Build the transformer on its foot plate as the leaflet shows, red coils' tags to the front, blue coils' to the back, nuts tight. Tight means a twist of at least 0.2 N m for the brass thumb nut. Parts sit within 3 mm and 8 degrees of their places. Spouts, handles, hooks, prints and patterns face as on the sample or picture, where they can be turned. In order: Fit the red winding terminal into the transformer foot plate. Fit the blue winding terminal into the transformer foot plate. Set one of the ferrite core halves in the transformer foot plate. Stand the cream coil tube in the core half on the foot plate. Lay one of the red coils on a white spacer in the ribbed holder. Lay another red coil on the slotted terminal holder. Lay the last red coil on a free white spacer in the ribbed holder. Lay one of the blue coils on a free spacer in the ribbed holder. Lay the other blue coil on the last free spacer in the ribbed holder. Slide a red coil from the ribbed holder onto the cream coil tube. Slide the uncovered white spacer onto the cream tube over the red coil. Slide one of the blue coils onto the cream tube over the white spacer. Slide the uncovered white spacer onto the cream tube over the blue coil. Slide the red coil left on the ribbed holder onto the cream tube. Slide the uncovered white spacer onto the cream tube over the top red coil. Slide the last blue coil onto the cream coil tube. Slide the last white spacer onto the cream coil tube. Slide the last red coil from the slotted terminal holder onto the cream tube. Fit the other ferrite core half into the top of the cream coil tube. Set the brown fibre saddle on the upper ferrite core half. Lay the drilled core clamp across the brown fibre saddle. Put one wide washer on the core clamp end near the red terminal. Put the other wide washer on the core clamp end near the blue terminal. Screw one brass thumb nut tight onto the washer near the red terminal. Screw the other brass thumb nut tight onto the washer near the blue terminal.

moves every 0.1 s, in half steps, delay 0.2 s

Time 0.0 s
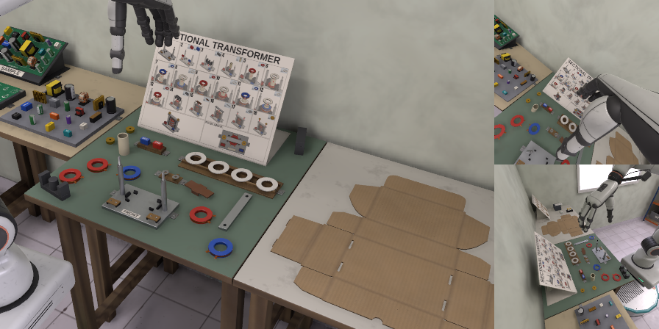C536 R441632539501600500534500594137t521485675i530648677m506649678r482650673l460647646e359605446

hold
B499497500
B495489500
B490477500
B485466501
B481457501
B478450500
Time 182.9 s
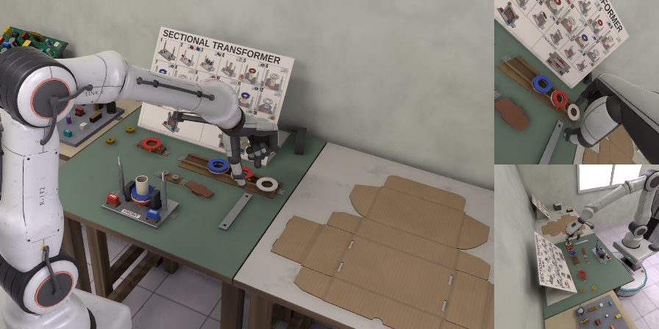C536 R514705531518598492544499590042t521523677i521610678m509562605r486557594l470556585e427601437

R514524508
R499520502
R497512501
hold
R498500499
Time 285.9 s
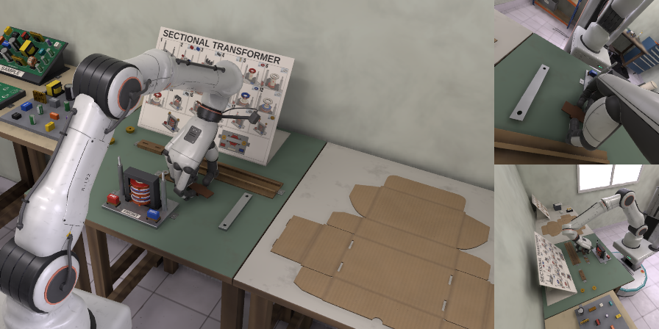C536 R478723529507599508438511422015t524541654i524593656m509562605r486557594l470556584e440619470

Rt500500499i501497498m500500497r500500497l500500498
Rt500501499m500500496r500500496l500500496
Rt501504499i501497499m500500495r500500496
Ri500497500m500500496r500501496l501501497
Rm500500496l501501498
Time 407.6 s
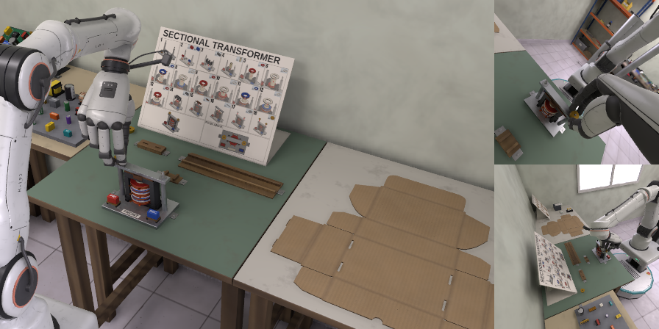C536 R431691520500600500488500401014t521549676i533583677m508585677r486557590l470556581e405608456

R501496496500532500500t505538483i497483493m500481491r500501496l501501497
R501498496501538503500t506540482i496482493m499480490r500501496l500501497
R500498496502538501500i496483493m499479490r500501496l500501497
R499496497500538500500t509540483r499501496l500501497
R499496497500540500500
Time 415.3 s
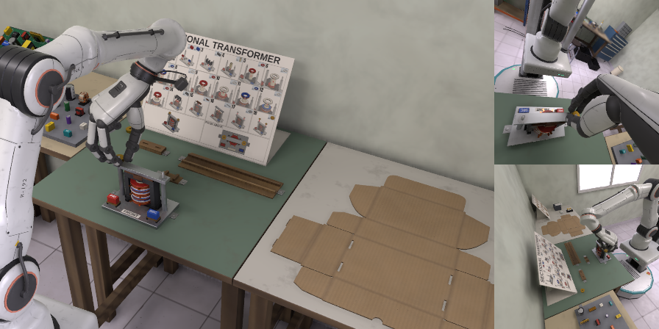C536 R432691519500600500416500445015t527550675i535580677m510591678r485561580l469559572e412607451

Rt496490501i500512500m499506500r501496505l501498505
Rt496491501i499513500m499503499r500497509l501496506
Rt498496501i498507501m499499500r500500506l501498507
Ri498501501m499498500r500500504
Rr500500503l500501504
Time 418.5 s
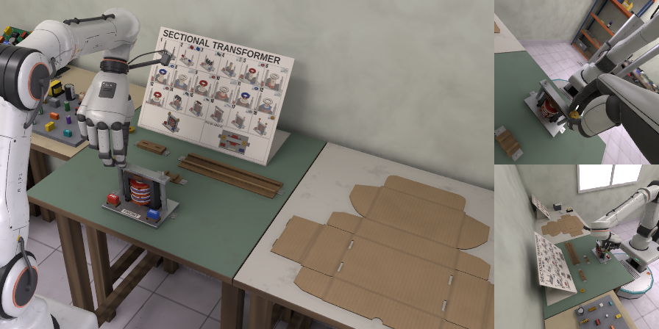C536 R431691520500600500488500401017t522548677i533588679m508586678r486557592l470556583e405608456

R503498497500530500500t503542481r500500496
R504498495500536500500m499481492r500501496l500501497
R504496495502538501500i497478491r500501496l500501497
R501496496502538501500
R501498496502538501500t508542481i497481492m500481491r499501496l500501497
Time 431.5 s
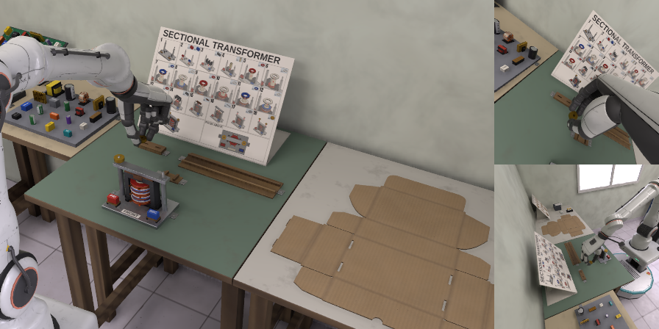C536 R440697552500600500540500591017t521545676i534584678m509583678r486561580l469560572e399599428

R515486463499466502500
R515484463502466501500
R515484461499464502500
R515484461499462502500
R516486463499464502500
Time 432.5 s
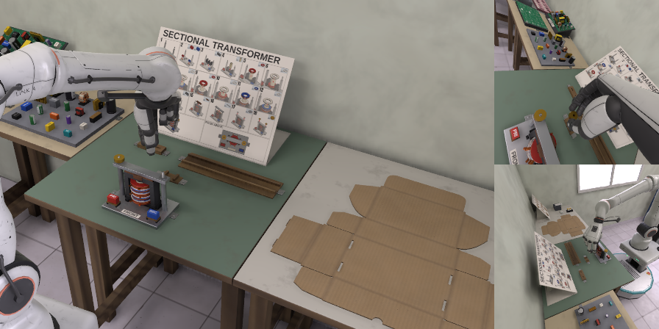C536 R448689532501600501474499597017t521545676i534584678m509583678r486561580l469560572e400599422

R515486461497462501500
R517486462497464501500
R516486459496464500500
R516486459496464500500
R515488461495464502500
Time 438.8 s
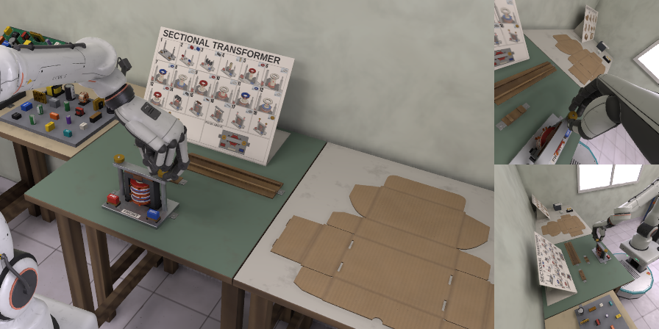C536 R458689506500600502590501457015t521545677i534583677m509580677r485561579l468560572e397599422

R501502496497608501500
R501502496497608503500t503521494i498491497m500493497
R501502498499610504500
R501502498499612502500
R501502498499610502500
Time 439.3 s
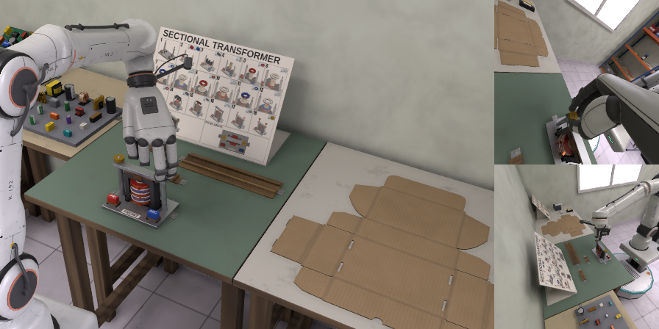C536 R458690506501600501510501400016t520545677i534582677m509581678r485561579l468560572e410605447

R503502499499608504500
R501502496501602503500
R501502496501592503500
R501500496501580503500
R501500498501554503500
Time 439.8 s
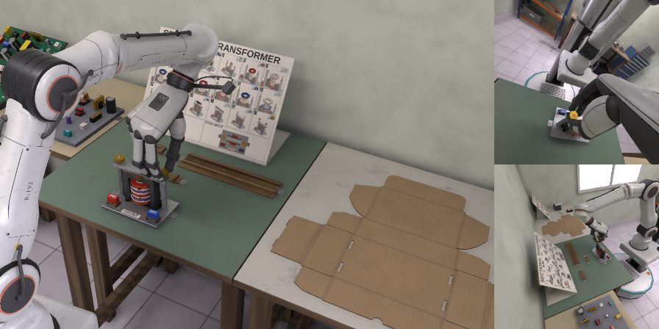C536 R458690506501600500421501439016t520545677i534582677m509582678r485561579l468560572e420608449

R500500496502524501500t505521494
R500500496
hold
hold
Rt503511497i499495498m500495498
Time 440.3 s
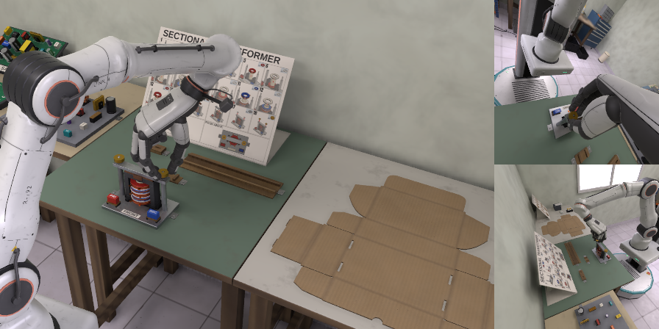C536 R458690506500600500405500467016t520545677i534582677m509582678r485561579l468560572e421608446

R499498497500496500500t499500500i500499500m500499500
R499498497500472500500t500499500i500501500m500501500
R501498498500446500500t500499500i500502500m500502500
R500498500500424500500t500499500i500502500m500502500
R498500499500408500500t500498500i500502500m500503500
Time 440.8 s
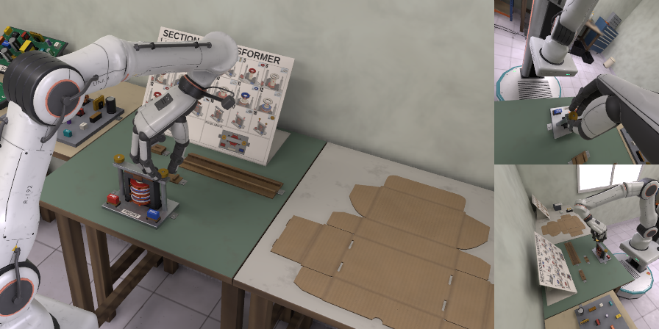C536 R458689506500600501414500448020t519543677i534584678m509584678r485561579l468560572e421608448

R497500501498400499500t501495500i500507500m500509500r500498505l501497503
R497500501499394497500t501497500l500498504
R496498499499392497500t501499500m500505500r500497510l501497508
R497496497499394497500t501500500r500499506l501499505
R496498499498394499500r500500505
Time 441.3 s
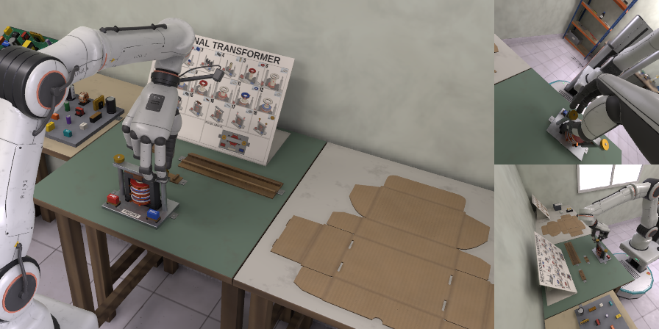C536 R458690506500600501493501400031t520540677i534592678m509593678r485559585l468557577e411606448

R496498499498394499500t501500500r500500503l501500502
R497496497501394498500r500500503l501500502
R499496497501394498500r500500503l500500502
R499498497503394499500r500499502l500500503
R497498497503392499500r500499502
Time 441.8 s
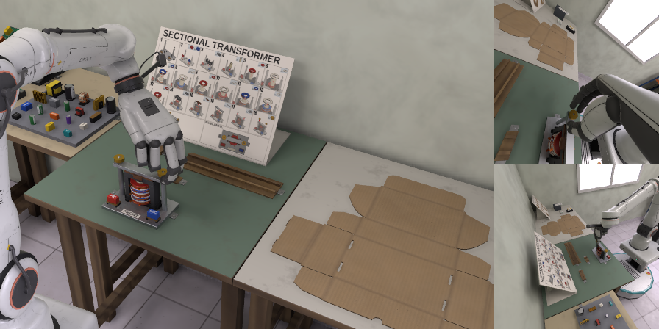C536 R458690506499600500581500442031t521540677i534592678m509593678r486558592l469556582e399599426

R497496497503394499500
R497498497503400499500l501499501
R499498497504416500500
R499496497504436500500
R501496498504450500500
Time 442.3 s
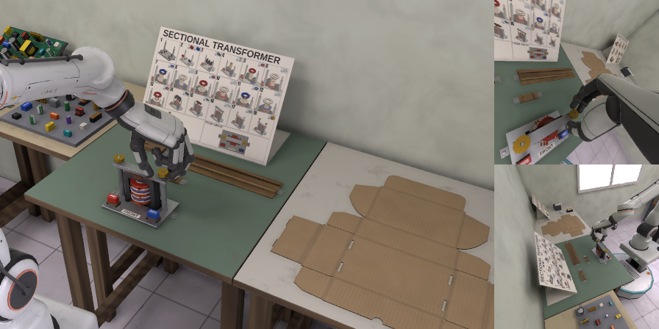C536 R457690506499600499595501532031t521540677i534592678m509593678r486557594l470555585e388601399

R501498498504452500500
R501500498504452501500
R501498498502456501500
R503498499503460499500
R503498499504462501500
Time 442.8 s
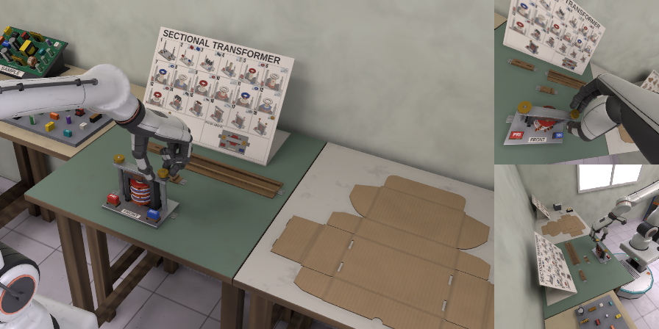C536 R457690505500600499570501572031t521540677i534592678m509593678r486557594l470555585e382602396

R503498499504460501500
R502498501502460501500
R500498500502460501500
R502498501501456503500
R503500499501454503500
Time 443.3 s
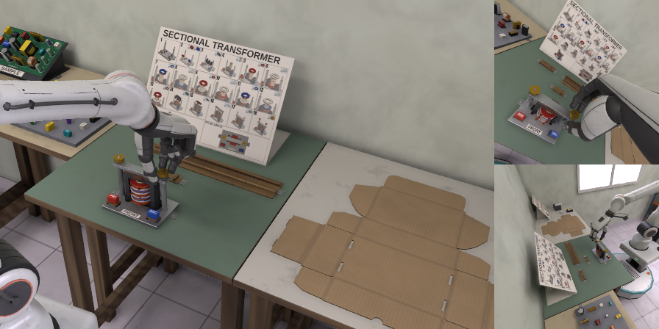C536 R457689505501600500538500593031t521540677i534592678m509593678r486557594l470555585e380601400

R502500501501456503500
R500498500502452501500
R502498501502442501500
R503500499501436503500
R502500501499430504500
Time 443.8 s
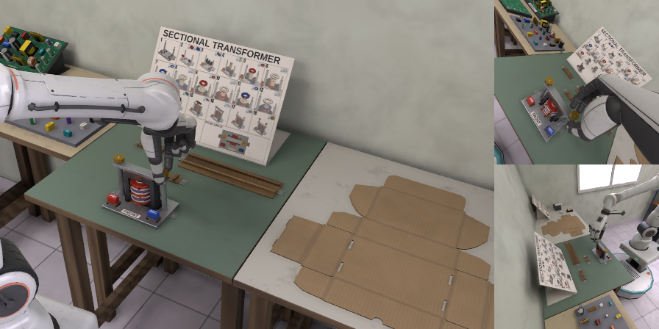C536 R458689505502600501490500600031t521540677i534592678m509593678r486557594l470555585e388599410

R502500501499420504500
R502500501499410502500
R503500499497406501500
R502500501497404503500
R504504501497424503500
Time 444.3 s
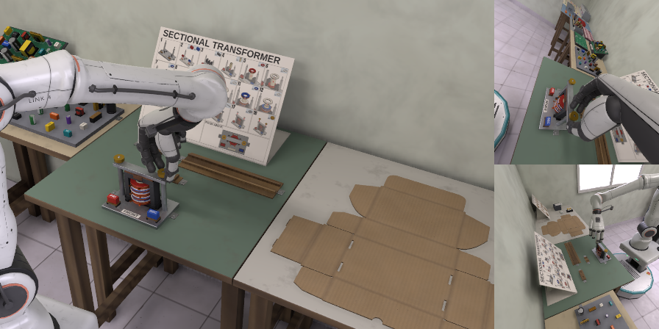C536 R458689505502600502422500563031t521540677i534592678m509593678r486557594l470555585e408600426

R506506500497450503500
R503504499497474503500
hold
hold
R499498497498500499500
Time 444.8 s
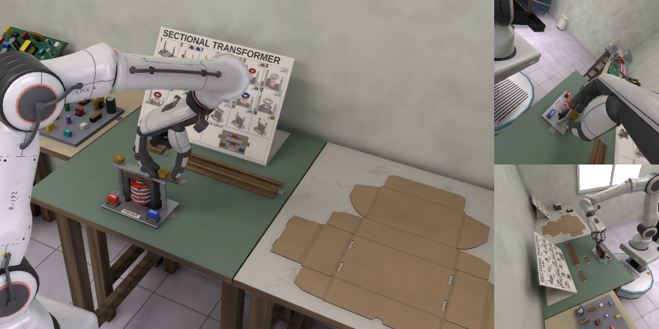C536 R459690506500600501403500525031t521540677i534592678m509593678r486557594l470555585e417603435

hold
Rt500503500m500497500
Rt500506500i499496501m500494500
hold
Rt500505500i500495500m500494500
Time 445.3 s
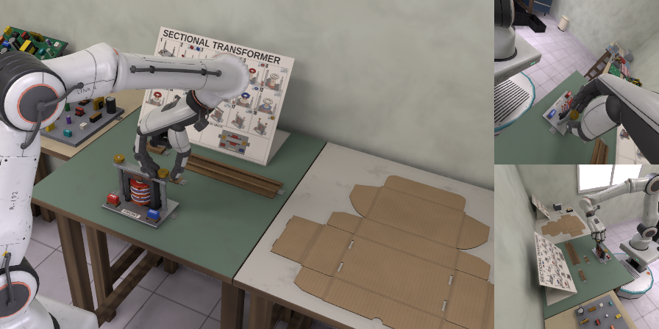C536 R459690506500600501403500525027t521542677i534592678m509590678r486557594l470555585e417603435

Rt500505500i500493500m500499500
Rt500505500i500493499m500499499
Rt500502499i500498499m500497498
Rt501509497i499496498m500492497r500500497l500501498
R500500500500502500500t501515495i498494497m499490497r500500496l501501496
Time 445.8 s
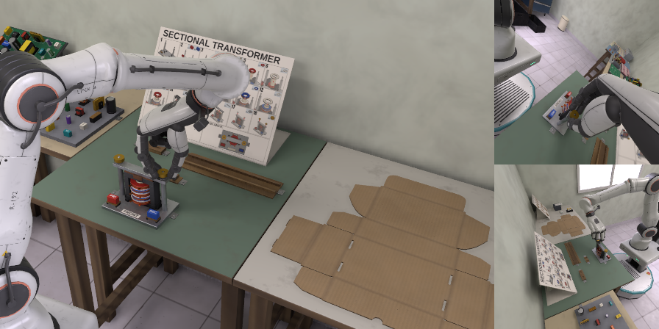C536 R459690506500600501403500525018t521547677i534586679m509587678r486557594l470555585e417603435

R501498498500522500500t501514496i498493498r500500496
R499498497500548500500r500500496l501501496
R499498497500572500500t501514496i499492498m500492497r500500496l501501496
R499498497500590500500t501517495i499491497m500491496r500501496
R499498497503594499500t501519494i499490497m500490496r500501496l500501497
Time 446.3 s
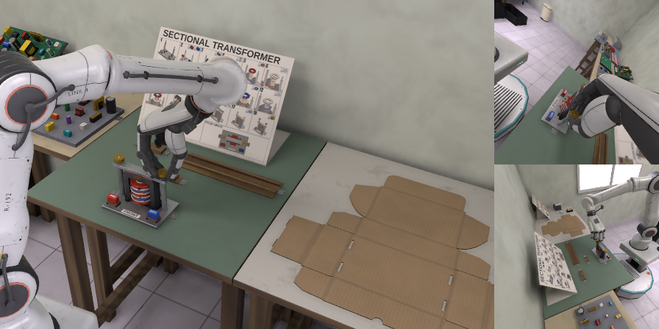C536 R459690506500600499417500555016t522548676i534586678m508585678r486557588l470557579e412601429

R499498497503592497500r500501496l500501497
R499498497501586496500i498491497r500501496l500501497
R499498497501576496500r500501496l500501497
R499498497503566497500l500501497
R499498497501562496500r499502498
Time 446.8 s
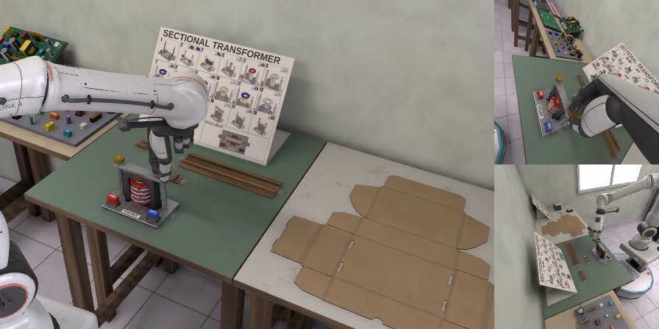C536 R458690505499600499484501599015t522549676i534585678m509585678r486558582l469559574e391599413

R501498498501554498500
R501498498501546498500
R501500498499542497500r500502499
R501500498499542497500
R501500498499542497500
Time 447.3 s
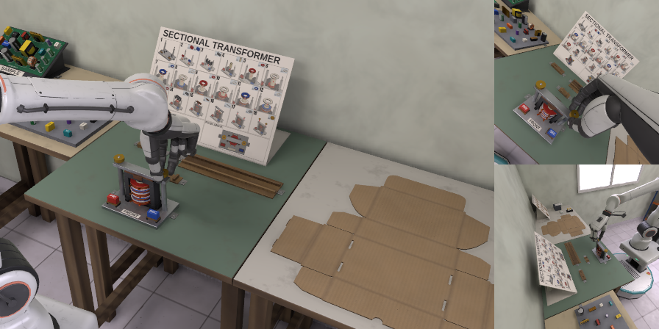C536 R458690505499600500533500594015t523549676i534585678m509585678r485560580l469559572e382601403

R501500498499540497500
R501500498499540497500
R501500498501540498500
R501500498500540500500t498518494m500491496
R501500498498540499500
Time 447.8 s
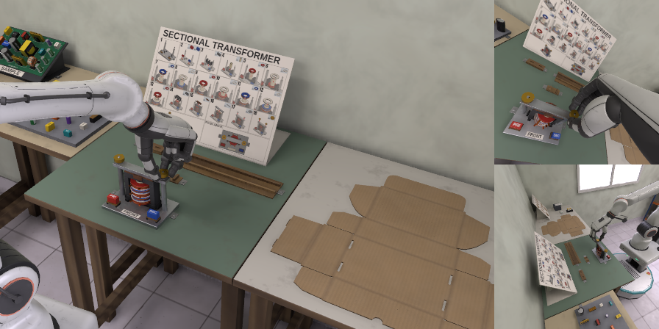C536 R458690506500600501567499574015t523549676i534585678m509584678r486561579l469559572e381602396

R501500498498544499500
R501500498498550499500
R503500499498554499500
R503498499498556499500
R503498499497570501500
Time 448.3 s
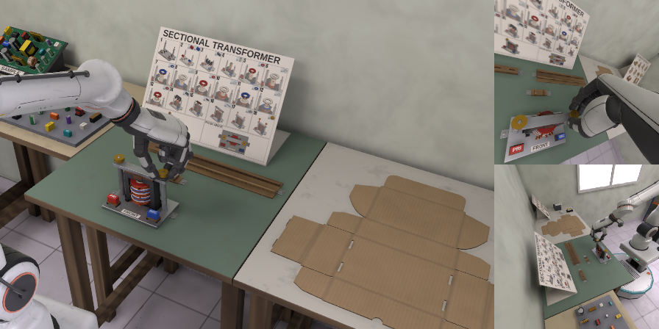C536 R458690506500600501593500538015t522549676i534585678m509584678r486561579l469559572e387601397

R503500499497588501500
R504498500498600499500
R504498500497604501500
R504498500497604503500
R503498499497604503500
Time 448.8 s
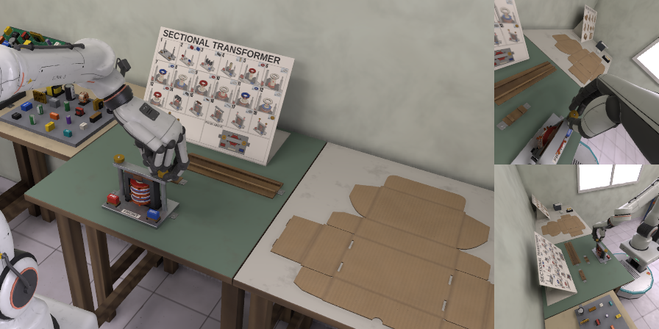C536 R458690506501600502590500456015t521548676i534584678m509584678r486561579l469559572e397599420

R503498499497604503500
R503500497497606503500
R503498497499606504500
R503498497499606502500
R503498497501604503500
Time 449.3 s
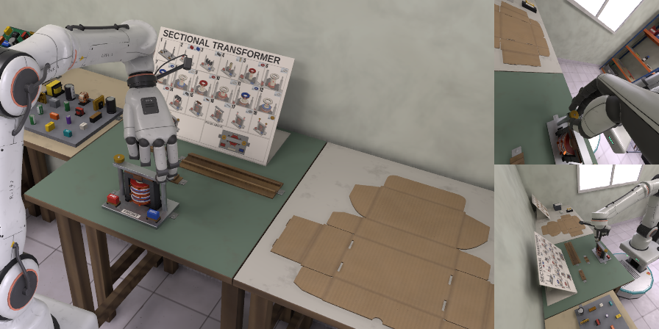C536 R458690506501600501511500401015t520548676i534584678m509584678r486561579l469559572e408605446

R503498497501604503500
R504498495500600504500t502520494m500492497
R502498494503598503500
R501496496504588501500
R501496496504574501500
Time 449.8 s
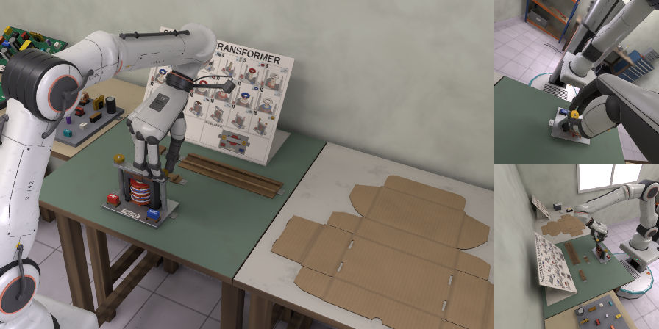C536 R459690506501600499424500435015t520548676i534584678m509584678r486561579l469559572e420609450

R501496496504548501500
R501496496504520501500
hold
R501498498504500501500t504520493
hold
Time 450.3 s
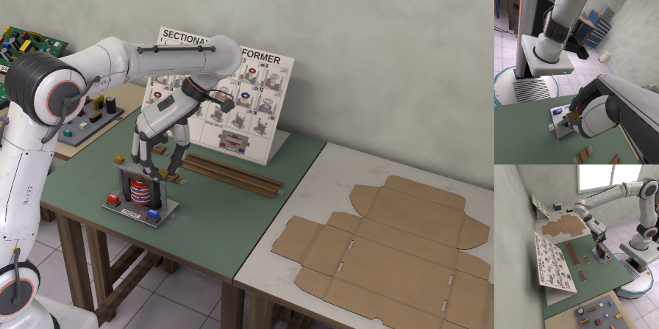C536 R459690506500600499405500468015t519548676i534584678m509585678r486561579l469559572e422608446

Rt504519494
R501496498t501509498i499496499m500496499
R501494496t499500500i500500499m500501500
R501494498503482499500t499499500i500501500
R501494498503456499500t500499500i500502500m500502500
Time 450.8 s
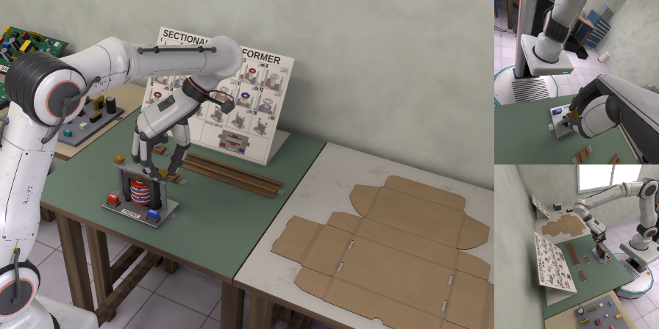C536 R459690506500600500405500468016t520547677i534584678m509585679r486561579l469559572e422608446

R500496500502430501500t500498499i500503500m500501499
R500500500500412500500t500497500i500504500m500503499
R499500502498402499500t501493500i500506500m500506499r500500504l500499502
R497500501498398499500t501495500r500499506l501497508
R496500499498394499500t501497500m500503500r500498506l501498506
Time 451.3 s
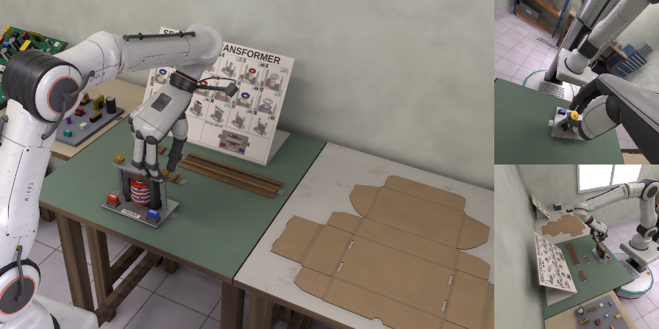C536 R459690506500600501447501415026t520543676i534589678m509590678r486561580l469559572e417608451

R496500499498392499500t501500500r500497509l502497506
R498498499500394500500l501498504
R498498499500392500500r500498505l501498504
R497496497501392498500r500500503
R497498497501392498500r500499502l500501502
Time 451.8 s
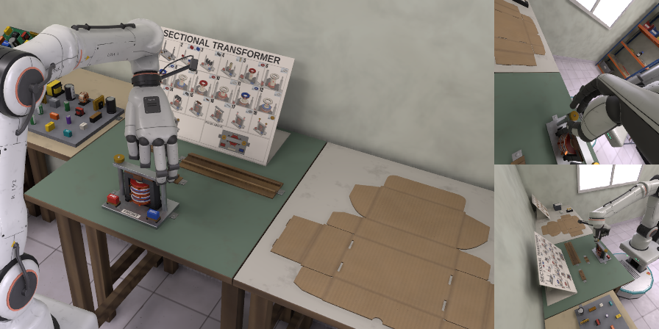C536 R459690506500600500544500410031t521540676i534592678m509593678r486558591l470554582e404602440

R499498497502394501500i500501500
R499498497502392501500l500501501
R497498497503394499500
R497498497503402499500
R499498497504410500500
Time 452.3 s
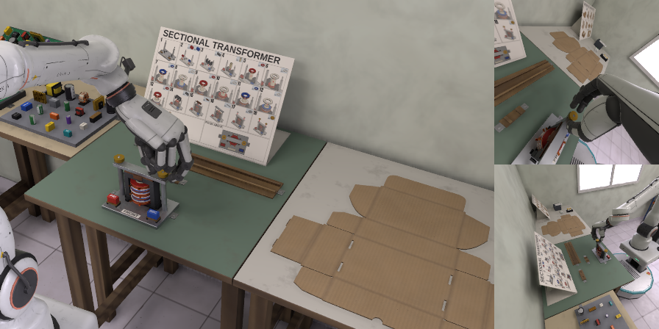C536 R458690506500600499600500490032t521540676i534593678m509593678r486557594l470555584e394599410

R499498497504426501500
R499498497504442500500
R501498498504450500500
R501498498504452501500
R500498500504456501500
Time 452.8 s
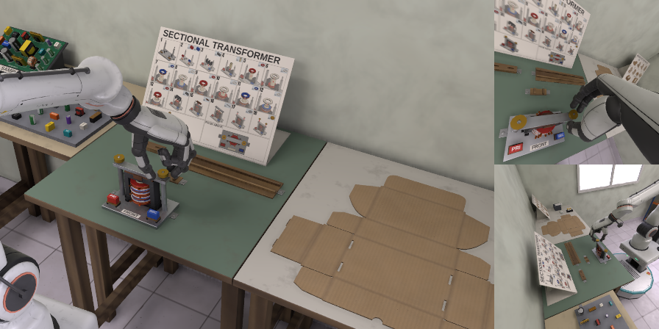C536 R458690505500600499584501555032t521540676i534593678m509593678r486557593l470555584e384602396

R502496501504458500500
R503498499504460500500
R503498499504460501500
R502498501502462501500
R504498501502460501500
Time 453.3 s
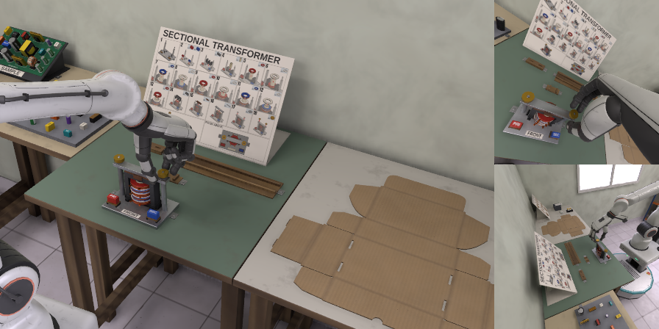C536 R458690505500600499555500584032t521540676i534593678m509593678r486557593l470555584e380602398

R504498500502456501500
R504498500503456503500
R502498501503456503500
R502498501502454501500
R504498501502448501500
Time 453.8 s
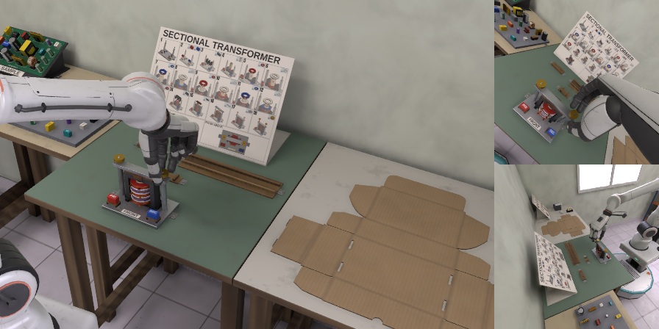C536 R458690505500600500516500599032t521540676i534593678m509593678r486557593l470555584e383600405

R504498500501438503500
R504500500501430503500
R502500501499422502500
R502500501499414502500
R504500501499408502500
